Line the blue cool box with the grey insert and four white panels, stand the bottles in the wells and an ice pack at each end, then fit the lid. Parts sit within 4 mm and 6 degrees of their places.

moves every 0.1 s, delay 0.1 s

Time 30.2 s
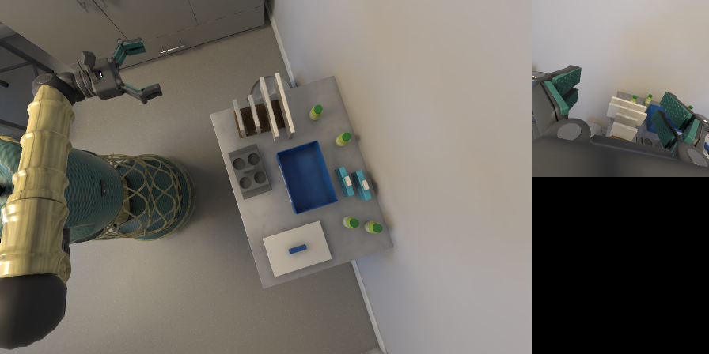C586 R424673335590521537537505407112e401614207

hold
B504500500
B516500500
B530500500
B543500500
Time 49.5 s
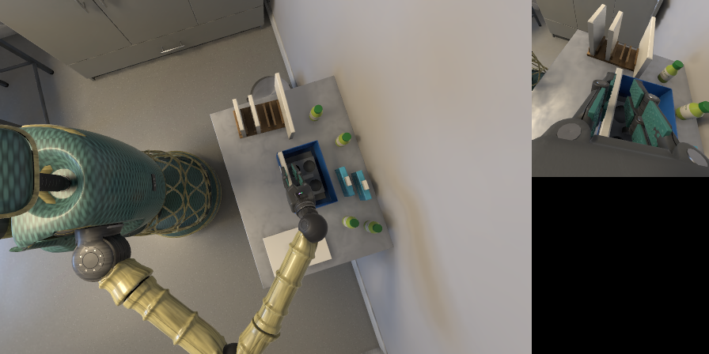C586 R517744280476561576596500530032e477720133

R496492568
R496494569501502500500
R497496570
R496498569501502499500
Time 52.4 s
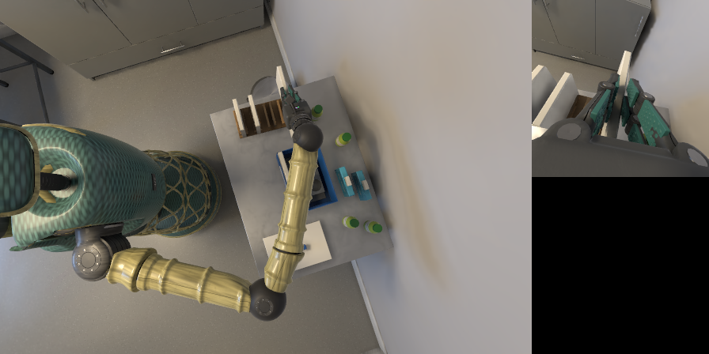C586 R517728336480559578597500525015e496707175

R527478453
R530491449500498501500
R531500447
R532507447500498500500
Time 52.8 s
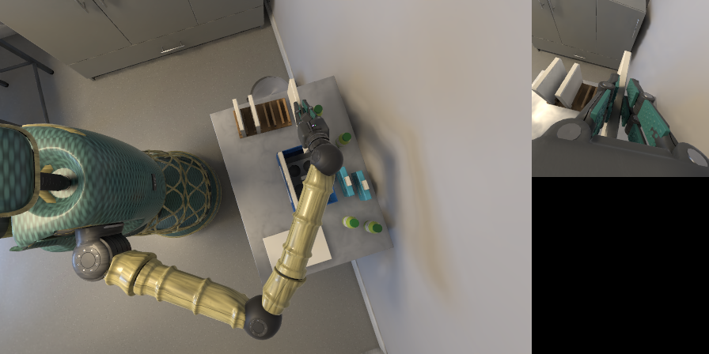C586 R528719316478559578596500527015e492710162

R532510447
R532511448500499500500
R531510450499499500500
R527509456
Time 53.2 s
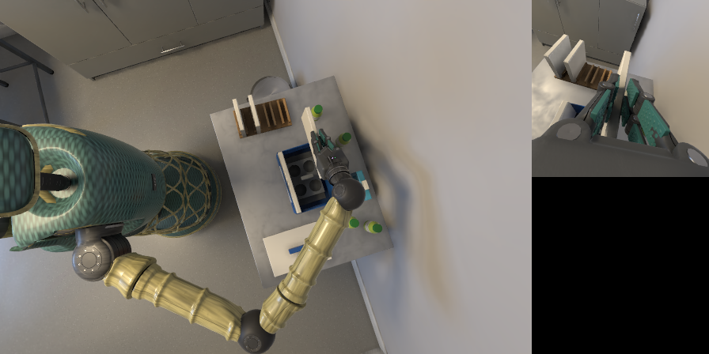C586 R540723295477558578596500528015e488714153

R522508463500499500500
R516506473500499500500
R510503483
R504502493
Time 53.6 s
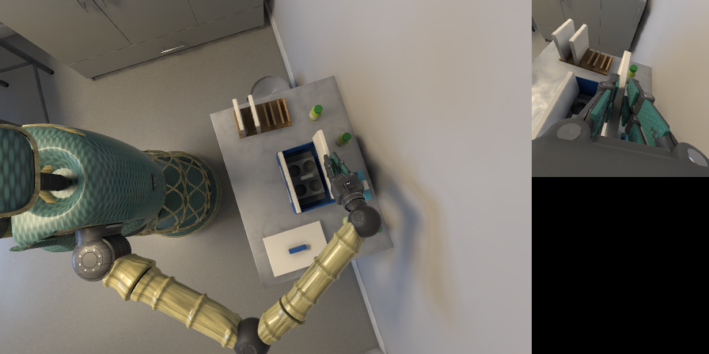C586 R550726279476558578596500530015e486717147

hold
hold
hold
hold
R500502501
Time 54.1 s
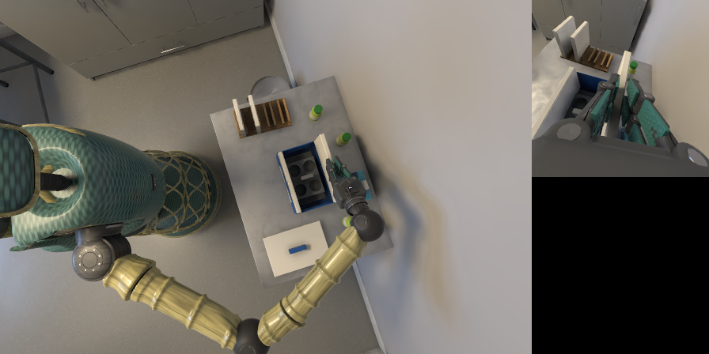C586 R551726277476559577595500530015e485717146

R500504501
R500506501500499501500
R499506500
R499506501
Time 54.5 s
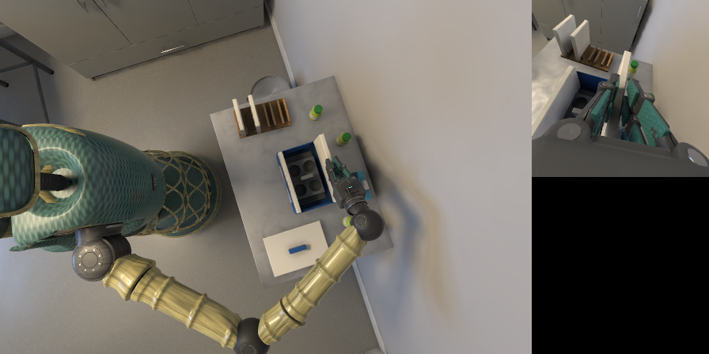C586 R551729277475559577595501531015e485719147

R499505501
R500505501
R500505500
R500505500
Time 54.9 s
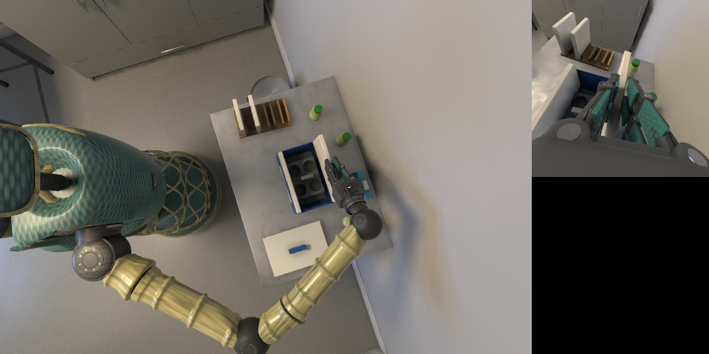C586 R551731277475559577595501531015e485720147

R499503500
hold
hold
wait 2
R501511501
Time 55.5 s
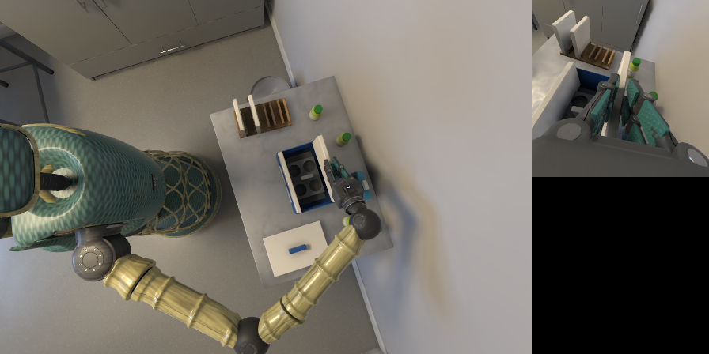C586 R551732277475559577595501531015e485720146

R501522501
R501530501
R501530500
R500528500
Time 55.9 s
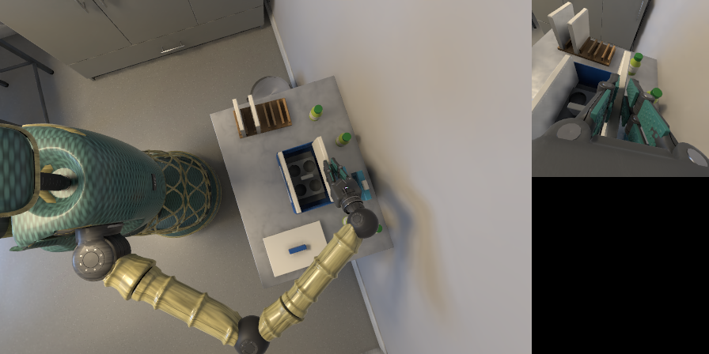C586 R552742277475559577595501531015e485725146

R500525501
R500519501
R500514500
R500511500
